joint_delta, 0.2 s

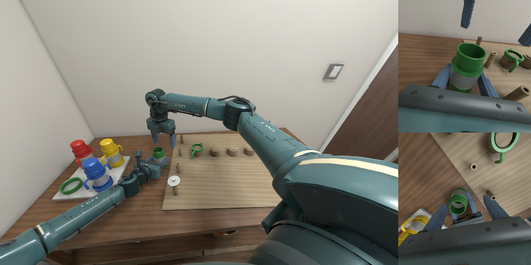R joints 88 28 -86 64 -93 92 93, 587 -192 953, 0 1 -100, -84 -55 -1, 82. L joints 63 6 -94 66 -14 -16 -95, 596 -159 863, 63 -71 -31, -75 -66 -1, 57. Torso joints 385. Base. Head -35 34. Camera 102 -50 1331, 68 -47 -56, -57 -82 0

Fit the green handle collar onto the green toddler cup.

R498574504546502504472500 L500500500500500500500490 E500500
